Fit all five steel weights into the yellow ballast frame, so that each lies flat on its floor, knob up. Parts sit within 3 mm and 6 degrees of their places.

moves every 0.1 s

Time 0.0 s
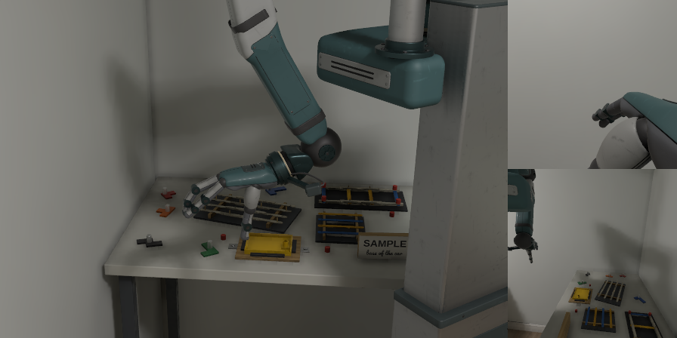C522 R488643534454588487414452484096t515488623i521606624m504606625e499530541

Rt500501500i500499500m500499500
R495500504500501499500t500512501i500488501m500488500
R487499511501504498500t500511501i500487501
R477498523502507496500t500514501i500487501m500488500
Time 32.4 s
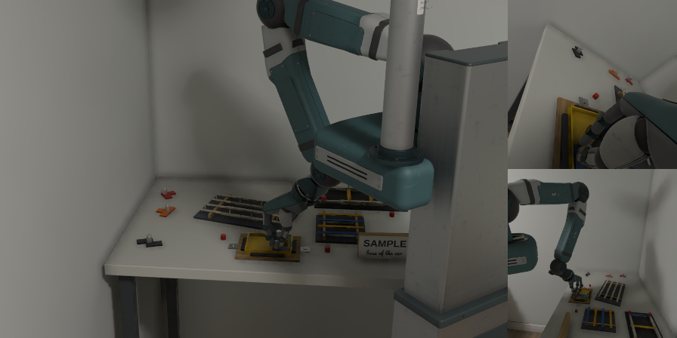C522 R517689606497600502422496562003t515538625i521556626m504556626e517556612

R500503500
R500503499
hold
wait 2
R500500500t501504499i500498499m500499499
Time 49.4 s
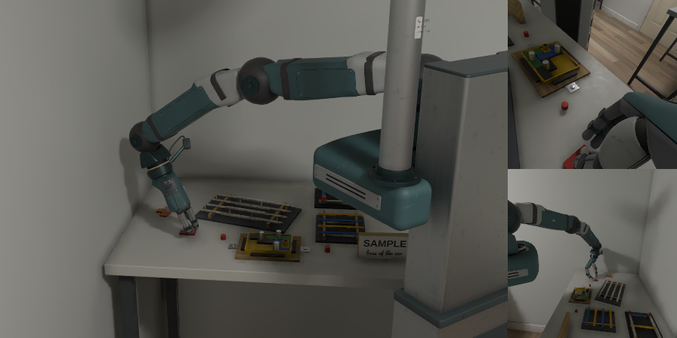C522 R465688633527587542528534410022t515529625i521566626m504565626e507592600

R501488496521534508500
R501494496523543510500i500498500
R501498498521547512500t500501500m500499500
R501500499518549515500
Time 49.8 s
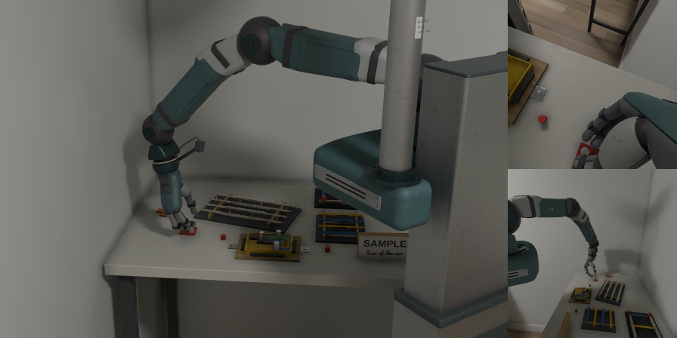C522 R465686632542578546469560426019t515530624i521564625m504564625e508571600

R502500500515550517500
R502499500512551518500
R502499500509552520500
R502499500506551522500
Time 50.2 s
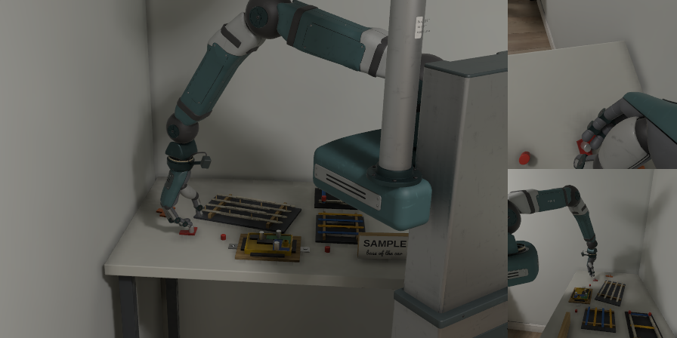C522 R467686631547585525417552479018t515530624i521563625m504563625e512558600

R502498501503551524500
R503498501500550526500
R504498500497549528500
R506499500495546529500
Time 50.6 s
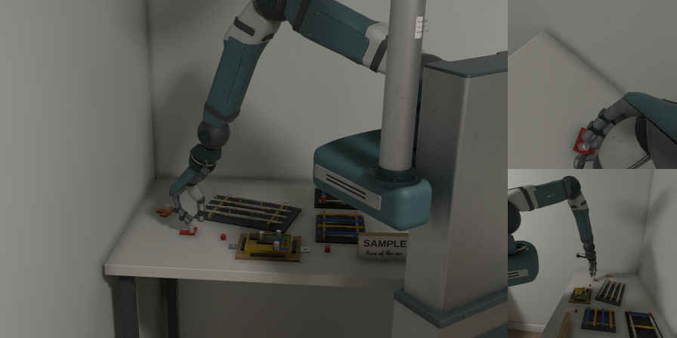C522 R467685630521598498411520542018t515530624i521563625m504563625e516550601

R507499500493543529500
R505499500493533525500
R504500500494523519500
R502501501496513510500
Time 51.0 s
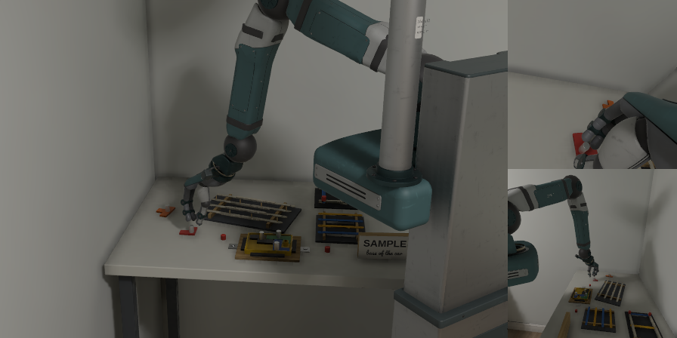C522 R468685629486598487434500575018t515530624i521563625m504563625e518549603

hold
hold
hold
R497505506498505504500t500502500i500498500m500499500
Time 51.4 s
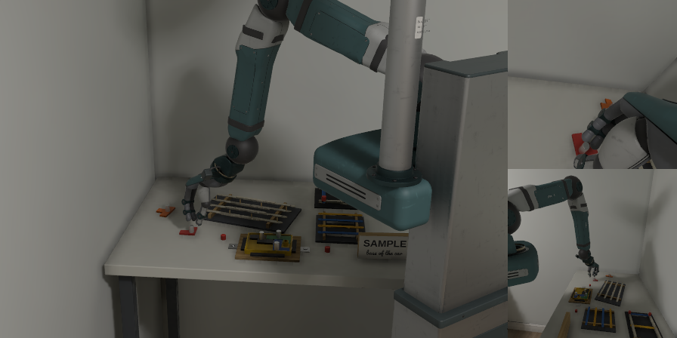C522 R468685630484598486436500576018t515530624i521563625m504563625e518550604

R494510512496511507500t500504499i500496499m500498499
R495515512495511506500t500501500i500498500m500499500
R496516508497507504500i500501500
R498512504
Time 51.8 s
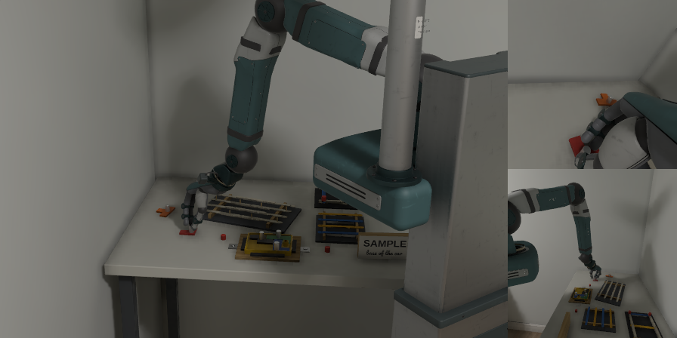C522 R465691634475595483446500584015t515532624i521562625m504562625e516556606

R500507502500501501500
hold
hold
hold
Rt500504500i500495500m500495500
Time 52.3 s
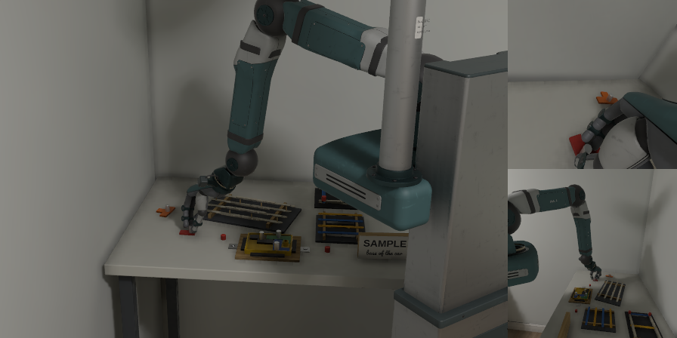C522 R465692634474595484446500584015t515532624i521562625m504562625e516558607

hold
Ri500495500m500495500
Rt500504500i500495500m500495500
Ri500495500m500495500
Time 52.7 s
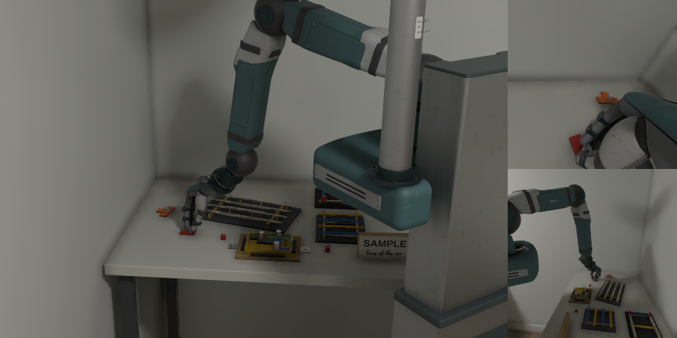C522 R465692634474595484446500584006t515535624i522557626m504556626e516558607

Rt500499500i500499500m500499500
Rt500504499i499497499m500499499
Rt501506498i499498498
R500496500t501507498i499496499m500498499
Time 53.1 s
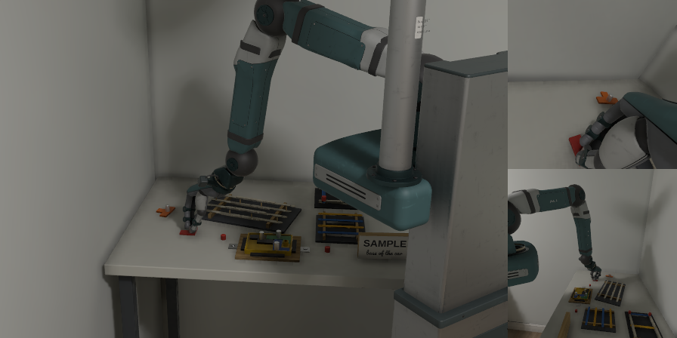C522 R465692634474595484446500584005t515536624i521556625m504556626e516558607

R500487500
R505475497t500504499i500496499
R513464492
R526465485501499499500
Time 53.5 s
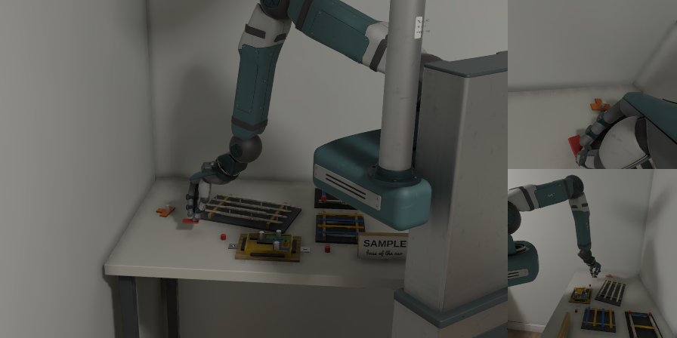C522 R469681632474595484446500584005t515536624i521556626m504556626e519549605

R538477478t500505499
R546490473501499499500
R548498471501499499500t500506498
R549500471502499498500
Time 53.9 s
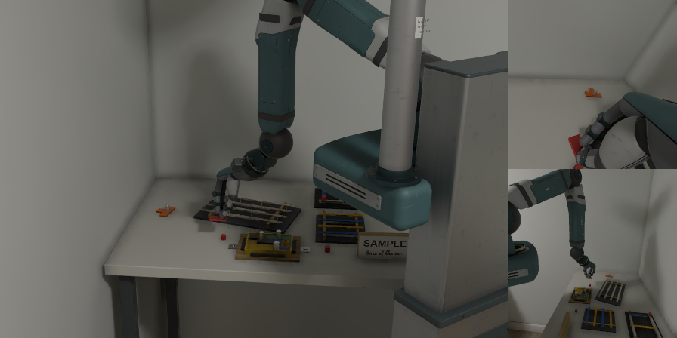C522 R487677622476596486445499584005t515536624i521556626m504556626e523540603

R550500470m500497499
R549501471501499498500
R547503472501499498500
R539507477501500498500
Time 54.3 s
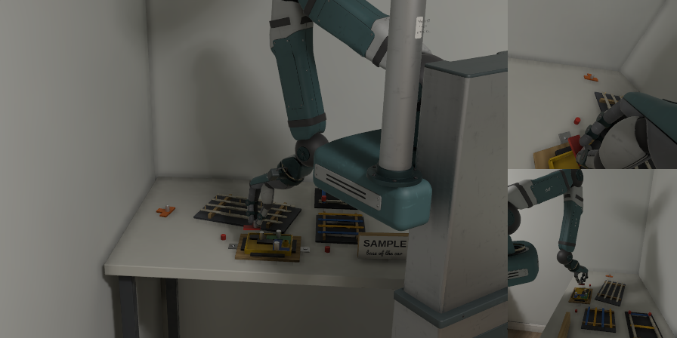C522 R507678610478597488444498583004t515536624i521556626m504555626e524541605

R526513484
R513514492
R505511497
R501506500t501504499m500498499
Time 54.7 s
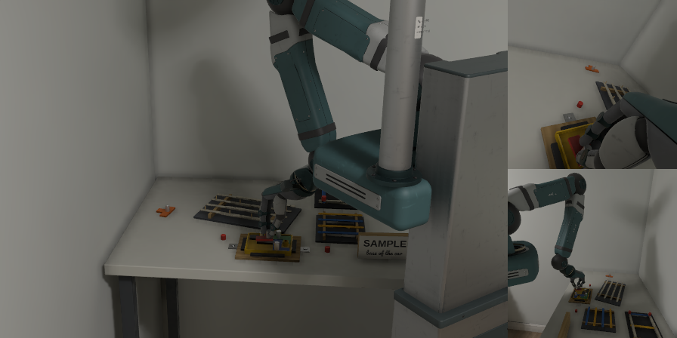C522 R513683607479597488445498583004t515536624i521556626m504555626e522548608

hold
hold
hold
R500504500501501502500t500504499
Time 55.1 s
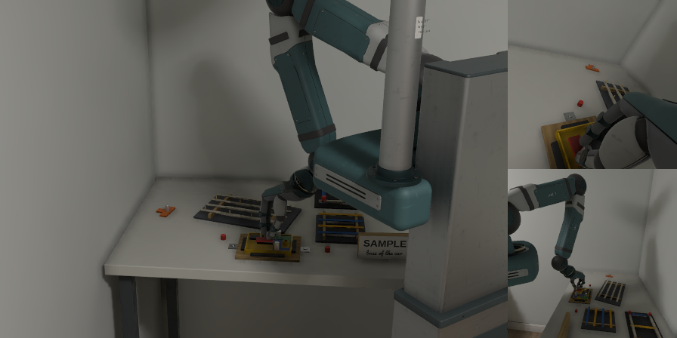C522 R513683607479597488445498583005t515536624i521556626m504555626e522549609

R500509500502501504500
R501512500502501504500
R501511500501501503500
R501508500
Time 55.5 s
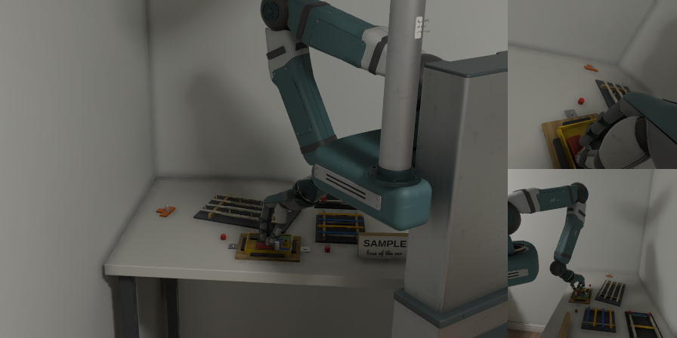C522 R513687607474596491446494584005t515536624i521556626m504555626e519557611

R500504501
R500503501
R500503500
R500503500
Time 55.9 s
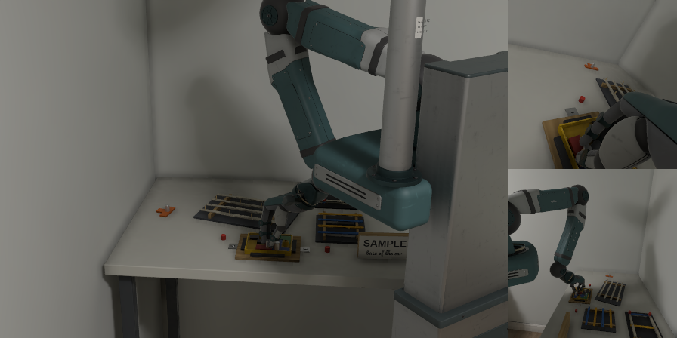C522 R512689607474596491446494584005t515536624i521556626m504555626e519559611

R500502500
R500502500
R500502500
hold
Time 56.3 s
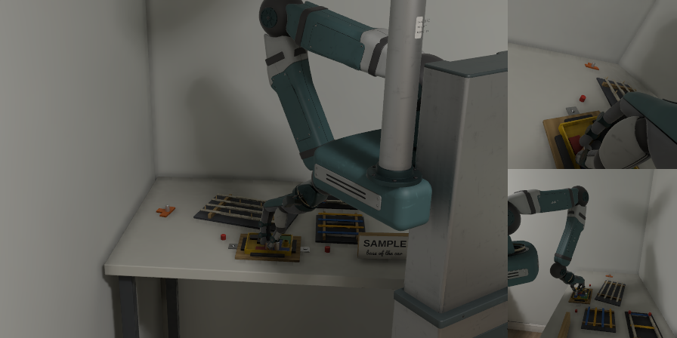C522 R512690607474596491446494584005t515536624i521556626m504555625e519560611

R500501500
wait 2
R500500500t500503499i500498499
R500499500t500501500i500499500m500499500
Rt500499500i500501500m500501500
R500496500t500497500i500503500m500503500
